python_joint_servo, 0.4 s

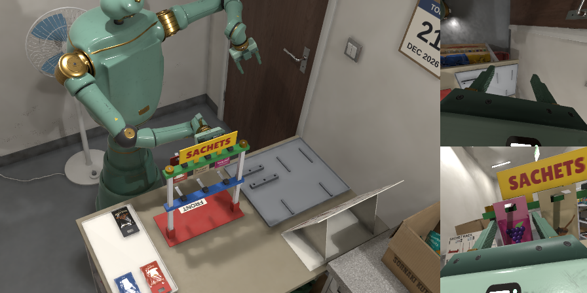R joints 57 1 -83 70 -18 -112 -47, 600 -28 352, 89 -33 32, -35 -94 -1, 75. L joints 126 76 -114 127 120 -124 61, 380 416 386, 21 37 -90, 45 78 43, 77. Torso joints 454. Base. Camera 1314 -998 1543, -43 57 -70, 76 65 7
right.servo_j([0.988, 0.014, -1.442, 1.229, -0.319, -1.952, -0.822])
right.gripper.move(0.075)
left.servo_j([2.196, 1.332, -1.994, 2.220, 2.098, -2.171, 1.057])
left.gripper.move(0.077)
torso.move(0.454)
base.move(0.000, 0.000, 0.000)

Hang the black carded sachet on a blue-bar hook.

right.servo_j([0.978, 0.012, -1.439, 1.247, -0.322, -1.969, -0.828])
